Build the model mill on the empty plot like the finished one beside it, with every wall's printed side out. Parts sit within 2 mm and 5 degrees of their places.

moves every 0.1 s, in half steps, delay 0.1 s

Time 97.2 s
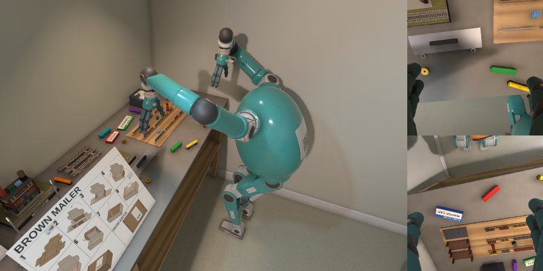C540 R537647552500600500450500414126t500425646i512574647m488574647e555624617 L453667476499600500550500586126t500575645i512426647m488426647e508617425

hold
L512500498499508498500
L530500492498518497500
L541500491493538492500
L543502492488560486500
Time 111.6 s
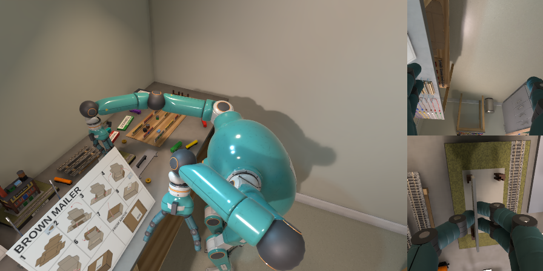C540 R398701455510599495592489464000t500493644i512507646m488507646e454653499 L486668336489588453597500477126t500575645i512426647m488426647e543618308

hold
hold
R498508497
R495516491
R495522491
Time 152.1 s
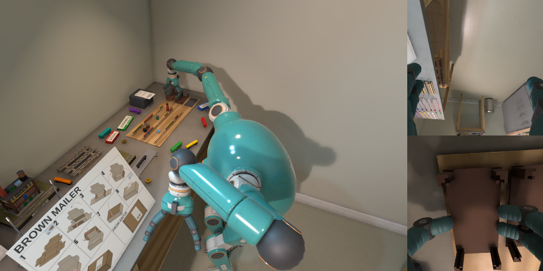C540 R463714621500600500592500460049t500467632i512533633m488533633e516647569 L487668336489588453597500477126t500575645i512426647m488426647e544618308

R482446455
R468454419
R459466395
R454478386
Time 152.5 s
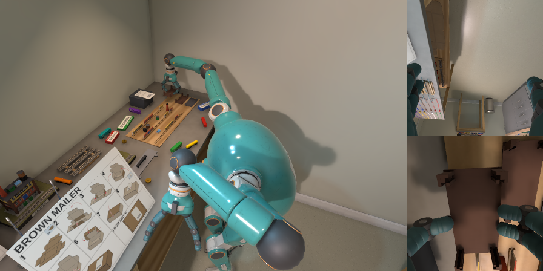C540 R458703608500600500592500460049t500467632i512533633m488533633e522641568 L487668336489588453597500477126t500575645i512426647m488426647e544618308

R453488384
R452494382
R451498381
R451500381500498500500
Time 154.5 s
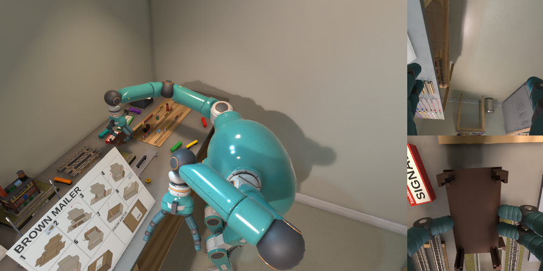C540 R407702478500600500593500463049t500467632i512533633m488533633e461655524 L487668336489587453597500477126t500575645i512426647m488426647e544618308

R461504402
R467508420
R477518447
R487524468
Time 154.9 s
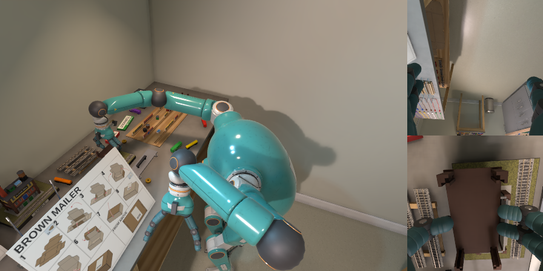C540 R399703458501600500593500463049t500467632i512533633m488533633e455656505 L487668335489588453597500477126t500575645i512426647m488426647e544618308

R494516485
hold
hold
hold
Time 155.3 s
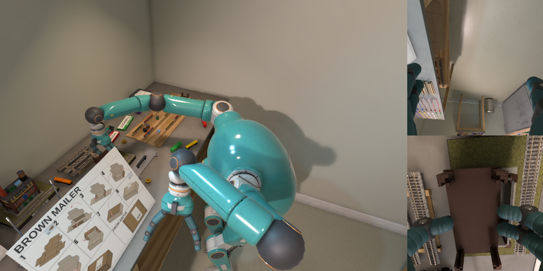C540 R398706455500600500593500463049t500467632i512533633m488533633e454657503 L487668336489588453597500477126t500575645i512426647m488426647e544618308

hold
hold
R501502502
hold
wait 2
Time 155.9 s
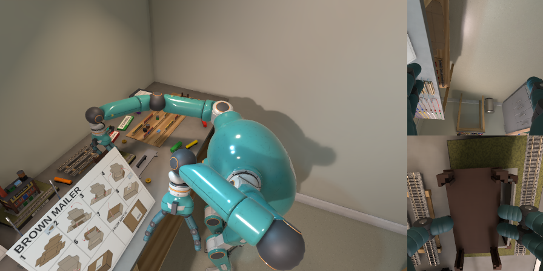C540 R398706455500600500593500463049t500467632i512533633m488533633e454657504 L487668336489588453597500477126t500575645i512426647m488426647e544618308

R506500494499498498500
R513502490
R519506485497500499500
R521508481496500497500
R516510484
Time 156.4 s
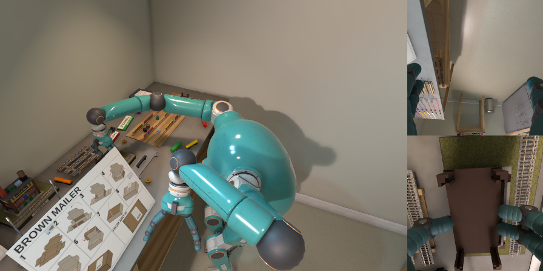C540 R401707453501600499593499464049t500467632i512533633m488533633e455658505 L487668336489588453597500477126t500575645i512426647m488426647e544618308

R508512491
hold
hold
R500502500t500506499
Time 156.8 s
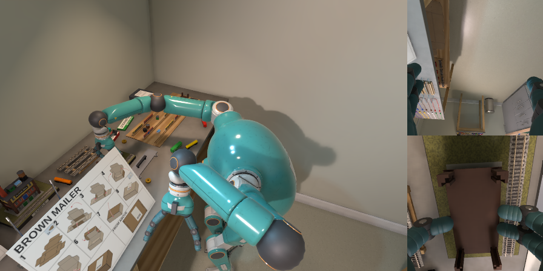C540 R403709451502600498593498464049t500467631i512533633m488533633e455659505 L487668336489588453597500477126t500575645i512426647m488426647e544618308

Rt500502503i500500504m500499503
Rt500487513i500514512m500514512
Rt500473516i500531515m500531515
Rt500464511i500538510m500538510
R500500500
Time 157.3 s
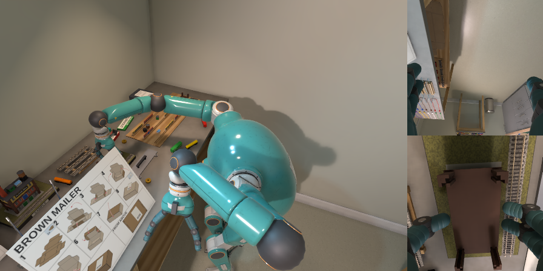C540 R403709451502600498593498464088t500449646i512554647m488554647e454659505 L487668336489588453597500477126t500575645i512426647m488426647e543618308

Rt500487499i500512499
Rt500492498i500503499m500504499
hold
R500498500
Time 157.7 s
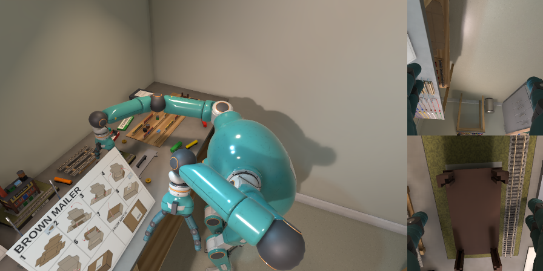C540 R403709451502600498593498464126t500428646i512573647m488573647e455659505 L487668336489588453597500477126t500575645i512426647m488426647e544618308

R500488500
R500476500
R500460500
R502450503t500505500i500496500m500496500
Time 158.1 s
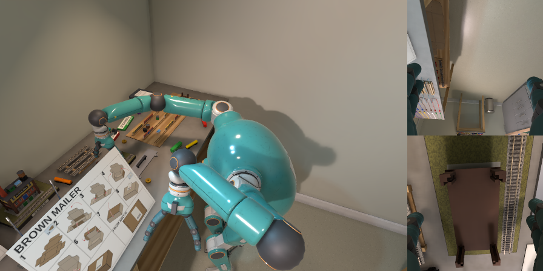C540 R403705451502600498593498464126t500425645i512574647m488574647e455656505 L487668336489588453597500477126t500575645i512426647m488426647e544618308

R508448526i500495500m500495500
R515456551t500509500i500492500m500492500
R523474577t500511500i500489500m500489500
R528490590499502498500t500510500i500489500m500489500
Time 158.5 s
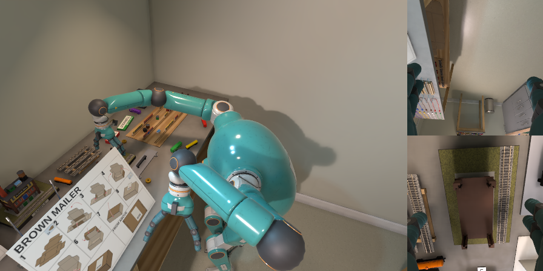C540 R405695458501600498593498464117t500433646i512566647m488567647e457652514 L487668335489588453597500477126t500575645i512426647m488426647e544618308

R530498598t500508500i500489500m500489500
R530500598t500506500i500489500m500489500
R531502595500500496500t500505500i500489500m500489500
R531504595500502496500t500506500i500489500m500489500
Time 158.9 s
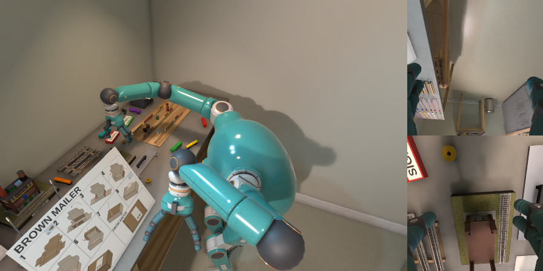C540 R411695479502600498593497464092t500443646i512552647m488553647e465653533 L487668336489588453597500477126t500575645i512426647m488426647e544618308

R529506596t500507500i500489500m500489500
R529508596501502497500t500508500i500489500m500489500
R529512596500502496500t500508500i500488500m500488500
R529514596t500509500i500488500m500488500
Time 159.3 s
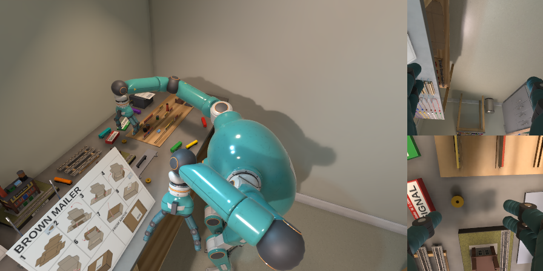C540 R417696500504600497592495462072t500451646i512540647m488540647e476653547 L487668336489588453597500477126t500575645i512426647m488426647e544618308

R529514596t500509500i500488500m500488500
R529512596501502497500t500509500i500487500m500488500
R528514594500502496500t500511500i500487500m500487500
R530514593t500512500i500488500m500487500
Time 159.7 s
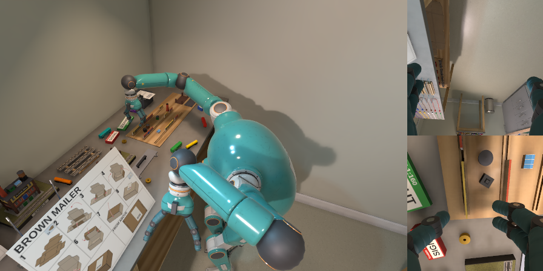C540 R424699522506600497592493461047t500462646i512525647m488526647e488652557 L487668336489588453597500477126t500575645i512426647m488426647e544618308

R527512586499502498500t500513500i500494500m500494500
R525512580501502497500t500513499i500495499m500495499
R520514569t500513499
R516518557t500503499i500495499m500495499
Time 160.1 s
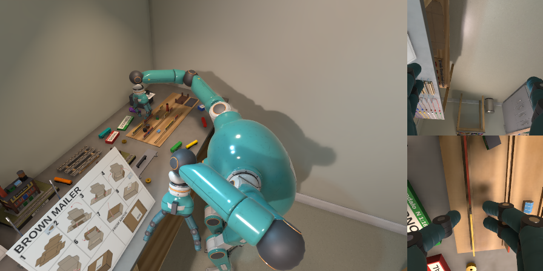C540 R429702540508600496591491460023t500477646i512516647m488517647e498651563 L487668336489588453597500477126t500575645i512426647m488426647e544618308

R511520540t500502500i500499500m500499500
R508522526t500501500i500499500m500499500
R504514511t500507498i500497499m500498499
Rt500501500i500501500m500500501
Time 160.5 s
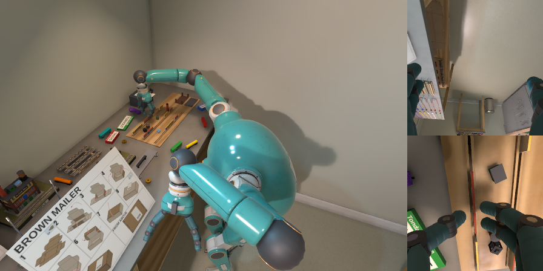C540 R431707548508600497591491460016t500481645i512514646m488514646e501651564 L487668336489588453597500477126t500575645i512426647m488426647e544618308

R500500500t500503499i500498499m500497499
Rt500500501i500502501m500501501
R500502500t500501500i500499500m500499500
R502512499t500504499i500497499m500497499
R502522499t500500501i500501500m500501500
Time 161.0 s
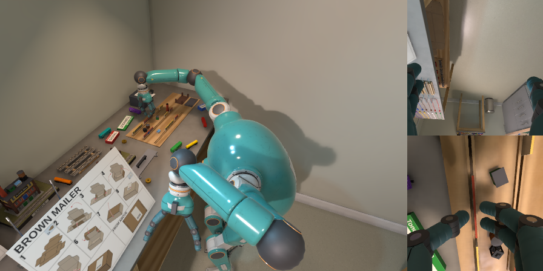C540 R432708548508600497591491460011t500485645i512513646m488513646e501651564 L487668336489588453597500477126t500575645i512426647m488426647e544618308

R502530499
R499534498t500498501i500503501m500503501e500502500
R499522498
hold
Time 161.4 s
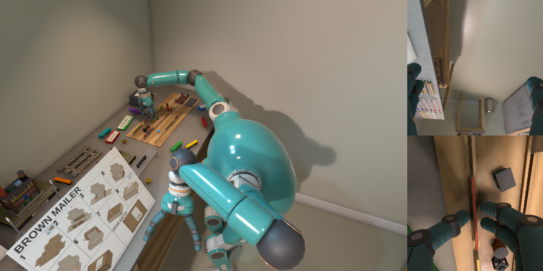C540 R432714548508600497591491460013t500484645i512514646m488514647e501651564 L487668336489588453597500477126t500575645i512426647m488426647e544618308

hold
Rt500504500i500496500m500496500
Rt500505500i500495500m500495500
Rt500505500m500495500
Rt500505500i500495500m500495500
